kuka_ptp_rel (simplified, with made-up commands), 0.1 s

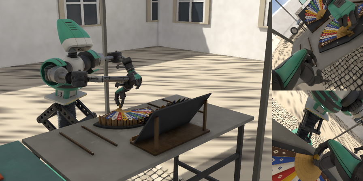R joints 103 24 -98 74 130 -95 -106, 470 -53 82, -1 0 -100, -91 41 0, 14, tips 14 33 124, 24 60 125, 6 63 125, -10 40 60, -21 39 54. L joints 90 79 -77 132 72 -62 33, 456 202 120, 0 0 -100, -91 41 0, 17, tips 17 -24 107, 17 -69 108, 7 -43 74, -10 -40 66, -21 -39 60. Torso joints 204. Base. Camera 1425 -1797 757, -41 87 -28, 90 43 -1

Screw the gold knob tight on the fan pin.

R: PTP_REL {A1 -0.10, A2 3.06, A3 0.35, A4 3.42, A5 -0.33, A6 4.84, A7 6.90}
R: GRIP(0.0)
R: SET_index({index_x 0.0, index_y 1.5, index_z 1.0})
R: SET_ring({ring_x 0.1, ring_y 0.8, ring_z -2.6})
R: SET_little({little_x -0.4, little_y 1.0, little_z -1.4})
